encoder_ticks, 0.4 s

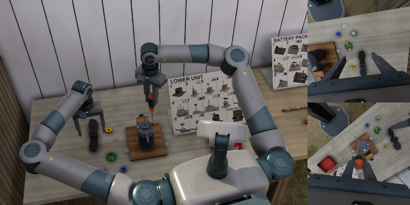R joints 116 4 -92 81 -64 94 -53, 564 89 1167, 0 0 -100, 76 65 0, 29. L joints 102 57 -93 102 -82 96 -141, 590 374 1028, 0 0 -100, 9 100 0, 99. Torso joints 685. Camera -557 356 2287, 69 -17 -70, -27 -96 -3
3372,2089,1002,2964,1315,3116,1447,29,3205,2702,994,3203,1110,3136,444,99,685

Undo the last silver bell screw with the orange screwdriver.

3311,2088,1088,2965,1247,3179,815,0,3205,2702,994,3202,1110,3137,443,99,684
